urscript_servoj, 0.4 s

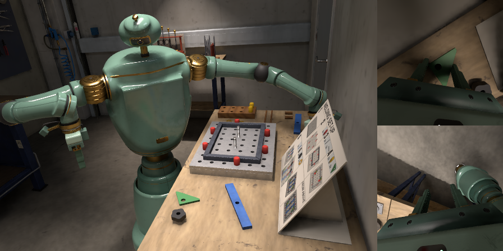R joints 88 84 -66 131 -126 122 96, 365 -359 172, 1 0 -100, -100 1 -1, 50. L joints 75 68 -75 64 107 -77 22, 542 578 14, 22 2 -98, 10 -100 0, 55. Torso joints 258. Base. Camera 1335 -329 674, -84 33 -42, 41 91 -10
servoj([1.5306, 1.4649, -1.1596, 2.2912, -2.2074, 2.1226, 1.6791]) # right
rq_move(140) # right
servoj([1.3093, 1.1905, -1.3077, 1.1180, 1.8670, -1.3379, 0.3900]) # left
rq_move(126) # left
set_torso([0.258])
set_base([0.000, 0.000, 0.0000])

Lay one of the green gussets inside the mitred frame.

servoj([1.5311, 1.4691, -1.1585, 2.2934, -2.2050, 2.1211, 1.6782]) # right
servoj([1.3361, 1.2278, -1.3008, 1.1915, 1.8749, -1.3906, 0.4264]) # left
rq_move(148) # left
set_base([0.000, 0.000, -0.0004])
